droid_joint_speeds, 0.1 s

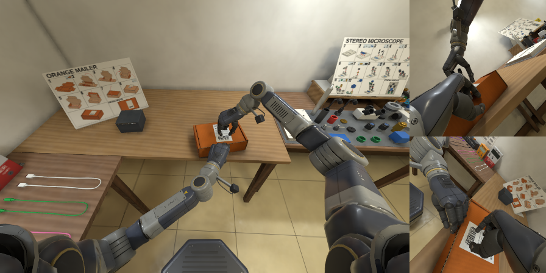R joints 26 73 -70 55 99 -81 -71, 578 -99 858, 4 0 -100, -7 100 0, 14, tips 15 27 125, 15 67 126, 6 43 74, -10 40 66, -21 39 59. L joints 21 16 -76 90 -53 -33 70, 513 -100 806, 65 -29 -70, -64 29 -71, 7, tips 15 -31 124, 15 -62 125, 7 -44 74, -10 -40 66, -21 -40 59. Torso joints 499. Base. Head 0 48. Camera 112 -1 1359, 67 0 -74, 0 -100 0

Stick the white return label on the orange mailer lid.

[-0.48, 0.21, 0.15, -0.97, 0.06, -0.11, -0.46, 0.93, 0.001, 0.031, -0.010, 0.005, -0.029, -0.010, 0.000, 0.000, 0.000, 0.000, 0.000, 0.000, 0.000, 0.000, 0.000, 0.00, -0.01, 0.00, 0.01, -0.01, 0.00, 0.00, 0.93, 0.000, 0.000, 0.000, 0.000, 0.000, 0.000, 0.000, 0.000, 0.000, 0.000, 0.000, 0.000, 0.000, 0.000, 0.000, 0.000, 0.000, 0.000, 0.00, 0.00, 0.00]
